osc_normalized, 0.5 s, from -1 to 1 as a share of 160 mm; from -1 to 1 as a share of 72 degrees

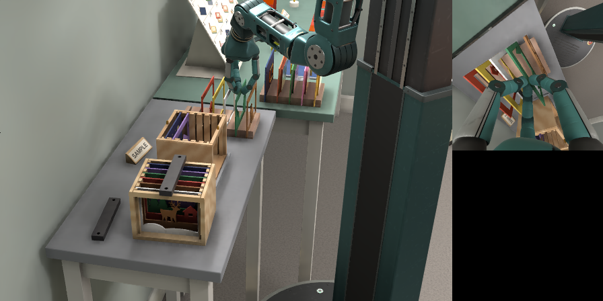R 124 -352 920, 1 -1 -100, 17 99 -1, 1, tips 0 -8 152, 10 6 153, -7 4 152. Base. Camera 897 1056 1673, -40 -76 -51, -89 46 0

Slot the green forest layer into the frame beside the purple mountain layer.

[0.047, 0.061, 0.381, 0.000, 0.000, 0.000, 0.95, 0.000, 0.028, -0.016, -0.031, -0.016, -0.027, 0.025, -0.014, -0.023, 0.000, 0.000, 0.000]
